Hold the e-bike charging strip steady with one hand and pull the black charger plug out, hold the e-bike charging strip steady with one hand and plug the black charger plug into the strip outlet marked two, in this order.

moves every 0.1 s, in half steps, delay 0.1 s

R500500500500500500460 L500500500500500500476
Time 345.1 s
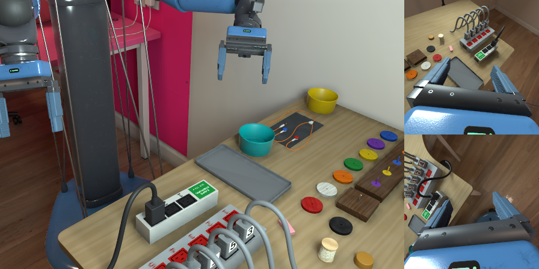C533 R426610407515587454401517500094e392569510 L531602461490557418401502514094e474572558

R512498498492496499460 L494500489495504498500
R528496497478490495460 L484502471488510493500
R543496497466486492463 L473506451484516491500
R555494498461482490500 L465510439484522491500
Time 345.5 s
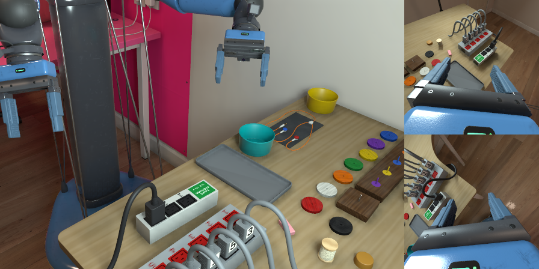C533 R430610407519582446402519493067e390568512 L528602457487552416402506519086e474572558

R564492498463478490500 L461512430488526493500
R570494500467476495500 L458514427494526493500
R572496501473476497500 L457516424502526496500
R572498501478476499500 L456520426507528499500
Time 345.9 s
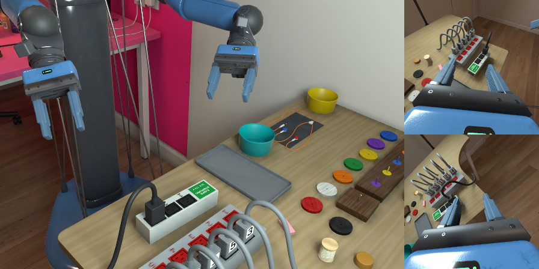C533 R444608407534564431406519472052e381565514 L520605441474548416408513536070e482573553

R570500500482476501500 L455520428513528501500
R570500500485476504500 L454520430514528502500
R569502502486474507500 L454520430517528501500
R570502500486474507500 L455522432517528501500
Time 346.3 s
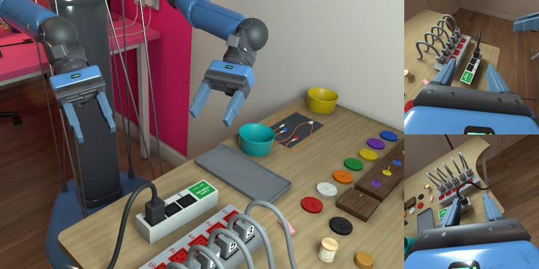C533 R459608407545556430412512454052e379567507 L510610425457554428417508556070e493573538

R566504498487476505500 L458522436515526500500
R561504496488478503500 L460522441513524499500
R549506493488482503500 L466518453509522500500
R534506491488486502500 L473516466506516501500
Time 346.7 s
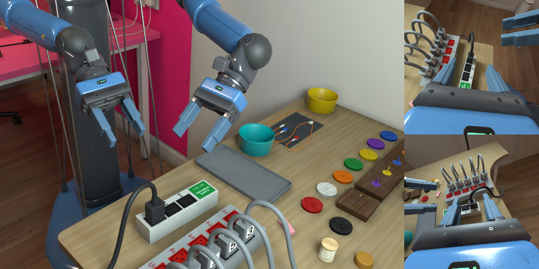C533 R473609406554551433421503438052e383570500 L500615411444561444430501571070e500568519

R520504494492490499500 L482510481503508499500
hold
L499500502500500500500
hold
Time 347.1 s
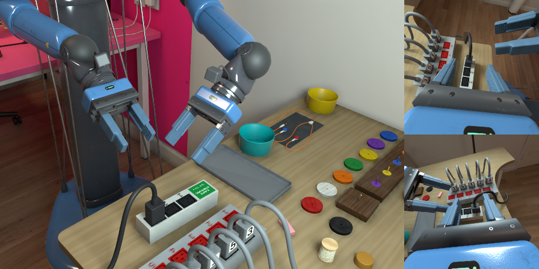C533 R477610405558547434425500434052e385571497 L497617408441562448434500575070e502564511

hold
R500504500 L501504498
R500516500e500516500 L500516500e500516500
R500532500e500534500 L500530500e500534500
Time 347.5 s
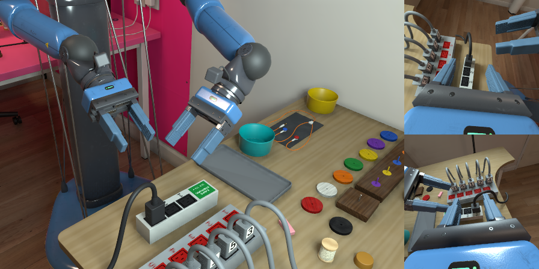C533 R477612405558547434425500434052e385572497 L497618408441562448434500575070e502565511

R500544500e501544498 L499544502e500542500
R500552500e501542498 L500552500e502540496
R500548500e501542498 L500548500e502540496
R500542500e500542500 L500540500e501540498
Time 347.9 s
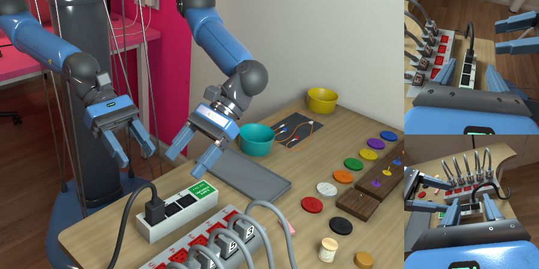C533 R477621405558547434425500434052e385579497 L497628408441562448434500575070e502572511

R500538500e500540500 L500538500e500540500
R500538500e500540500 L500538500e500540500
R500536500e500540500 L500536500e500540500
R500536500e500540500 L500536500e500540500
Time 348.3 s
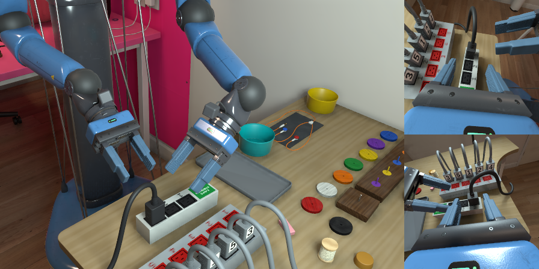C533 R477631404558547434425500434052e385590497 L497637408441562448434500575070e502583510

R499534502e500540500 L500536500e500540500
R499526502e497538501 L500524500e499540502
L499508502
hold
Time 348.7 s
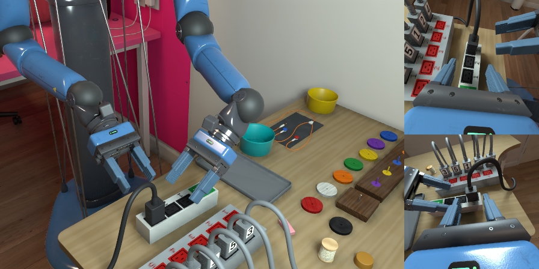C533 R477637405558548434425500434052e385597497 L497643408441562448434500575070e502590511

L500500500
hold
hold
R519516478 L484518487
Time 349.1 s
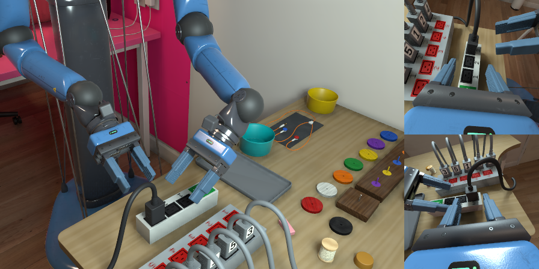C533 R477636405558547434425500434052e385597497 L497643408441562448434500575070e502590511

R539534456 L466536472
R547540446 L461544465
R543536451501500503500 L466542468
R526522470 L478524481
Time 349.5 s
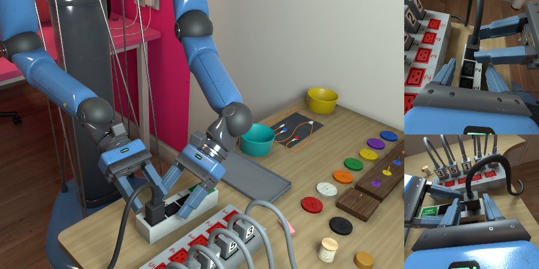C533 R485643396558547434425500434052e393599490 L491650402441562448434500575070e501588505

hold
hold
hold
hold
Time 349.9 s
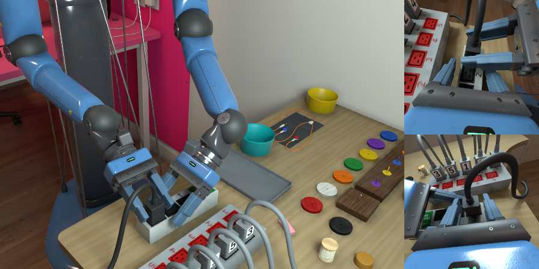C533 R487645393558548434425500434052e397600486 L489652401441562448434500575070e501586502

R501500498
L501502498
R501500498 L501500498
L501498498
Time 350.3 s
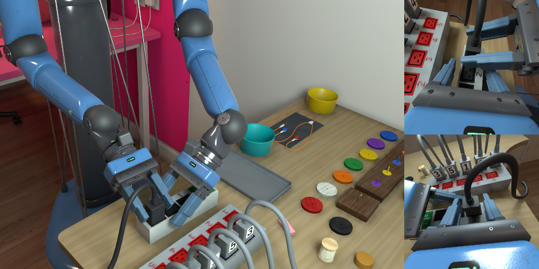C533 R487645393558548434425500434052e397600486 L489652400441562448434500575070e501586502

R500500500
hold
hold
R500500500500500500460 L500502500500502500460
R500500500500500500460 L500500500500502500460
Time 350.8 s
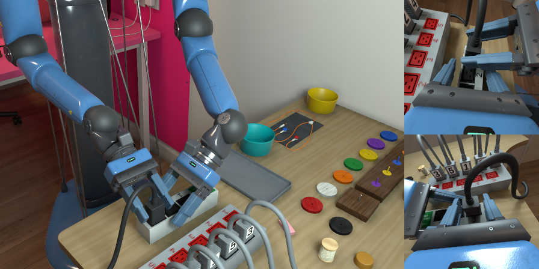C533 R487645393558548434425500434052e397600486 L489652400441562448434500575070e501586502

R500500500500500500460 L500498500500500500460
hold
R499498502500500500460
R499498502500500500466
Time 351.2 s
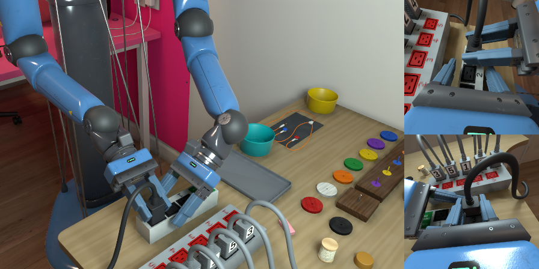C533 R487645393558548434425500434034e397600486 L489652400441562449434500575069e501586501

L500500500500500500460
L503500499498498499460
L503500499498500499490
L501500498500500500490
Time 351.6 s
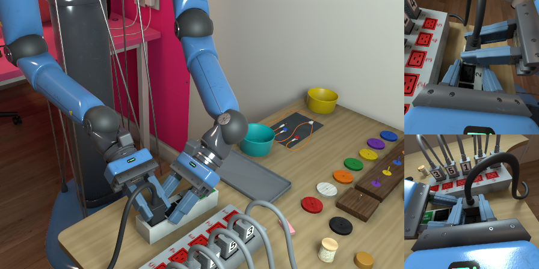C533 R487645393558548434425500434033e397600486 L489652400441562449434500575050e501586502

L503500499500498500490
hold
hold
hold
hold
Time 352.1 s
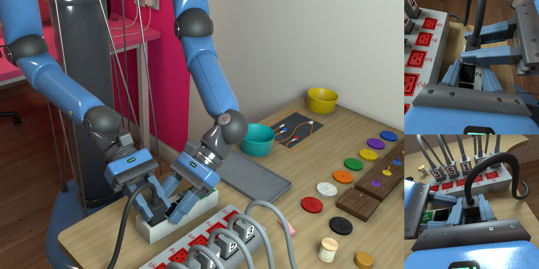C533 R487645393558548434425500434033e397600486 L489652401441562449434500576050e501586501

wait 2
L500508500
R497498501501500498500 L498518504
R496492498503502493500 L498522504502500501500
R497486497506502492500 L498526505
R504484500497500501500 L498528505
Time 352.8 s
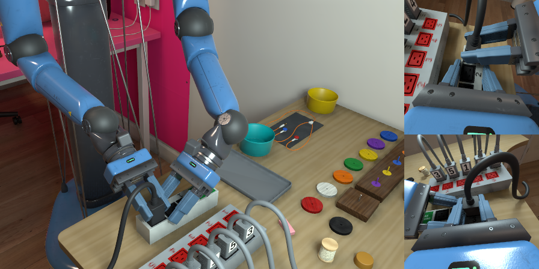C533 R487645393559547434425502434033e398600486 L489652401440562449435500576050e502585500

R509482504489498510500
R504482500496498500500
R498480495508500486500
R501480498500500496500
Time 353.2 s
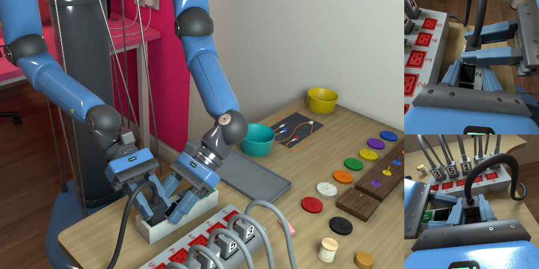C533 R487645393558547434425500434033e398600486 L489652401440562449435500576050e502585501

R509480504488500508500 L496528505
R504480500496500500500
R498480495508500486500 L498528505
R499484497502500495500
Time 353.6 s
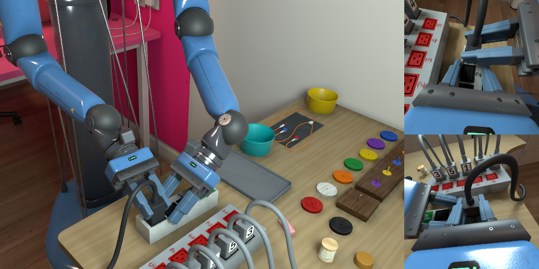C533 R488642393559546433425500434035e397600486 L489652401440562449435499576050e502584500

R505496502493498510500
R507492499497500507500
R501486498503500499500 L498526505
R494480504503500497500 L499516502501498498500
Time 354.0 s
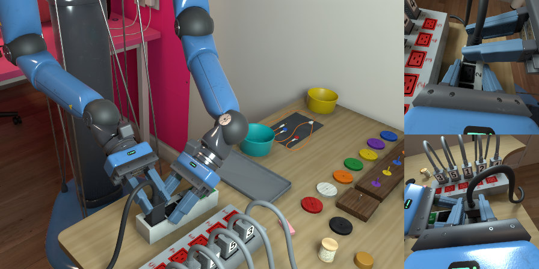C533 R487641393557547433425498434033e397600486 L489652401440562449435500576050e502585500

R486478511503500499500 L500506500
R488478512 L503504499
hold
hold
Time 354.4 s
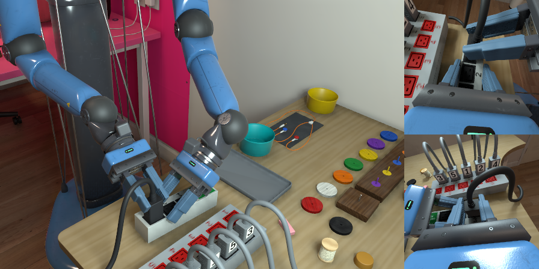C533 R486640394557548434424499435033e396600488 L488652401439561449436500577050e501586502

hold
R498492505501502498514 L508510497503498499500
R498496504501506498500 L507508499503502499500
R499500502500506500500 L504508500503504499500
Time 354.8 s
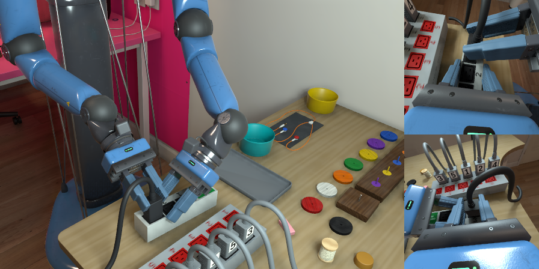C533 R486640394557548433424500435033e396600488 L488652401439562450436500577050e501586501

R500502500500506500500 L503506499503504499500
R500506500 L498500499500504500500
R501510498500504500500 L500500500498504499500
R501514498 L499500502
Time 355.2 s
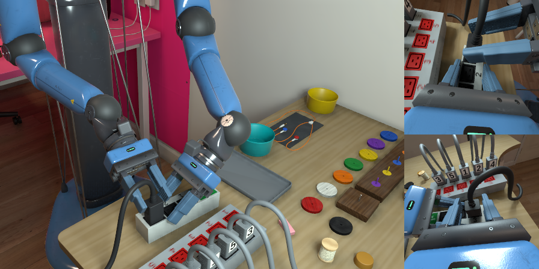C533 R486640394554548431421500439047e396600487 L489652401438562452439500579050e503584499

R500518500
R500520500
R500516500
R500508500
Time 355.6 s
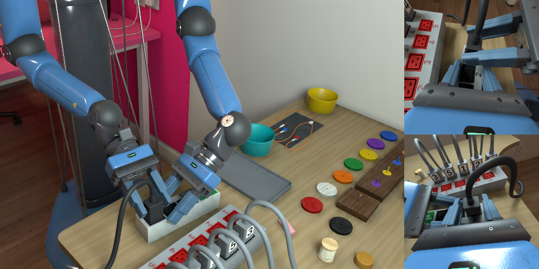C533 R486644394553548430420500440047e397600486 L489652401438562453439500580050e503584499

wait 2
L500500500
hold
R499498502
hold
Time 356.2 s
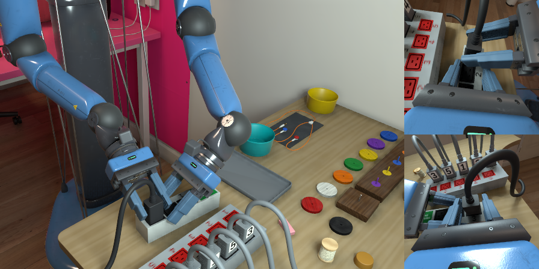C533 R486645394553548430420500440047e397600486 L489652401438562453439500580050e503583498

R499500502
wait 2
R501500498500500500460
R502500496500502500460
R501500498500502500460
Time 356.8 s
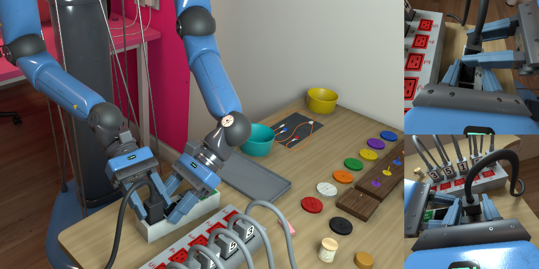C533 R486645394553548430420500440047e396600487 L489652401438562453439500580050e503583498

hold
R500500500500500500490
R500500500500500500490
R500500500500500500490
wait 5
R500500500500500500510
R500500500500500500507
hold
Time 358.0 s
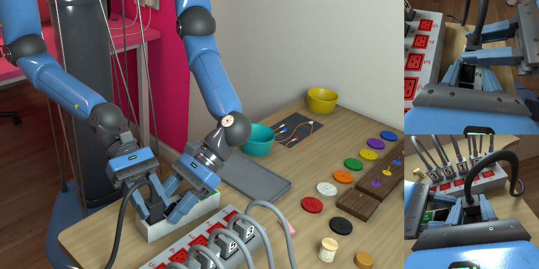C533 R486645393552548430420500440037e397600486 L489652401438562453439500580050e503583498

hold
hold
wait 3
R500498500
R500494500
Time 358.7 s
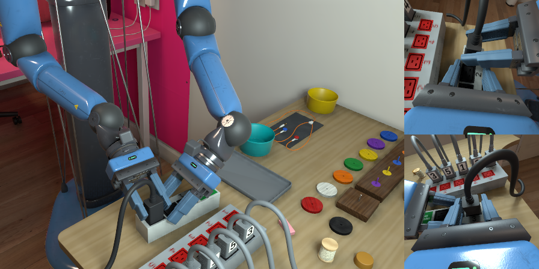C533 R486645393552548430420500440044e397600486 L489652401438562453439500580050e503583498

R500492500
hold
hold
hold
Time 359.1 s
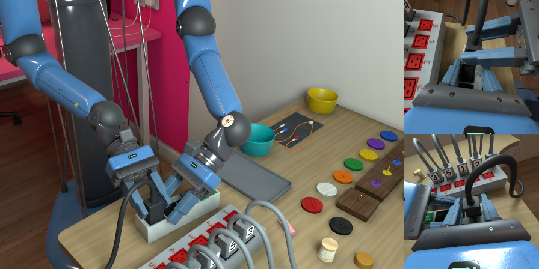C533 R486644393552548430420500440044e397600486 L489652401438562453439500580050e503583498

R500500500500498500460
R500500500500498500460
R500500500500500500460
hold
R500500500500500500460
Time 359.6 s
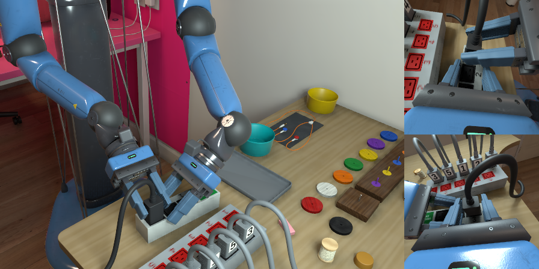C533 R486644393553548430420500440042e397600486 L489652401438562453439500580050e503583498

R500500500500500500490
R500500500500500500490
R500500500500500500490
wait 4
L497508503500500500500
R500498500501500498500 L496518505
R497492497502500495500 L495522507502500501500
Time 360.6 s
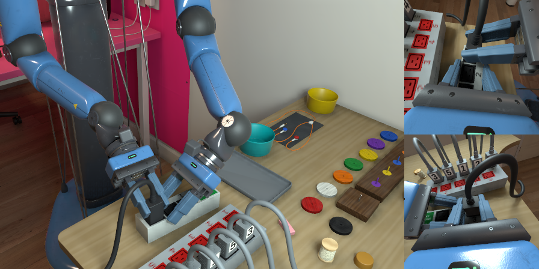C533 R486644393553548430420500440033e397600486 L489652401438562453439500580050e503583498

R498486495504500491500 L495526507
R504482500497500501500
R511480505490500509500 L497528507
R504478500496500498500
